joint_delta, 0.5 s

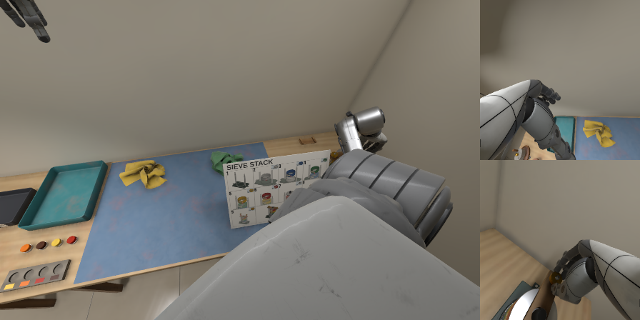R joints -19 31 49 99 0 -97 71, 118 -815 183, 0 0 -100, -49 -87 0, 18, tips 16 34 134, 26 70 135, 6 66 134, -12 65 131. L joints 107 29 -61 83 71 -97 73, 691 -60 670, 0 0 -100, -100 0 0, 104, tips 9 10 133, 25 -112 135, 6 -113 135, -11 -113 131. Torso joints 891. Base. Head -43 52. Camera 108 -53 783, 45 -43 -78, -69 -73 0

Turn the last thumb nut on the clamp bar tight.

R555516504440442420602485t503530488i497483494m500495498r500500500 L501500500502501499501500 B500500500
